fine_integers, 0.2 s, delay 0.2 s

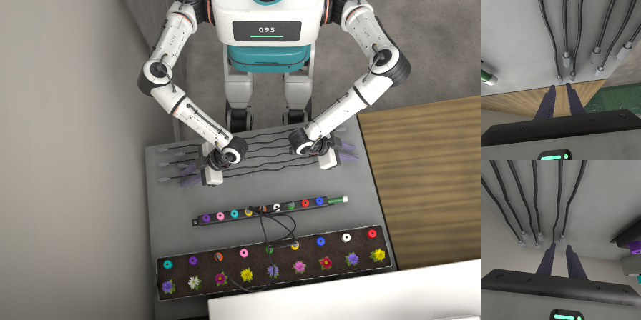R 553 -257 842, 14 -70 -70, 98 20 0, 27. L 445 287 840, -14 69 -71, -98 -20 0, 27. Base. Camera 919 28 2081, -33 -8 -94, -5 100 -6
55266,-25675,84183,15490,19012,-6461,2713,44549,28741,84032,-19573,16011,8133,2713,0,0,0

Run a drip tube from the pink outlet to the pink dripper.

55361,-25706,83974,15504,19008,-6448,2013,44535,28672,83943,-19600,16018,8090,2013,-1,5,3
